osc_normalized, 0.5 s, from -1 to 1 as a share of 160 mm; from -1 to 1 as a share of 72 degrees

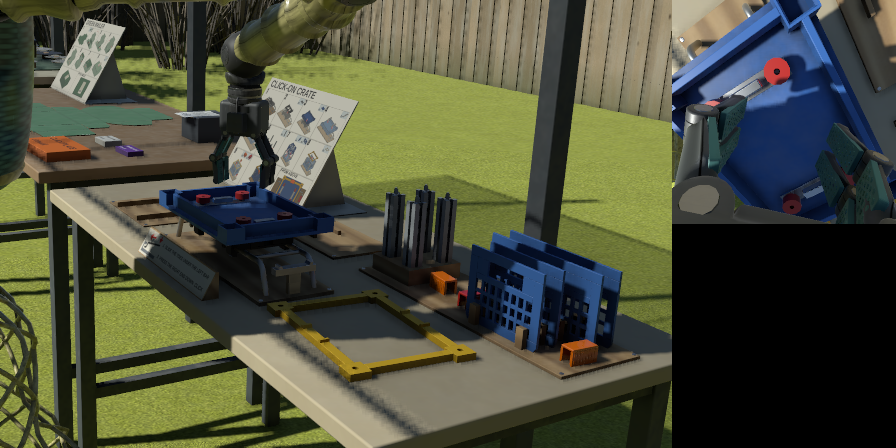R 587 19 161, 1 -1 -100, 70 -71 1, 80. Base. Camera -112 -1554 562, 48 83 -27, 87 -49 5

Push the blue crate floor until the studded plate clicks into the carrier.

[-0.042, -0.091, -0.002, 0.003, -0.001, 0.281, -0.43, 0.000, 0.000, 0.000]
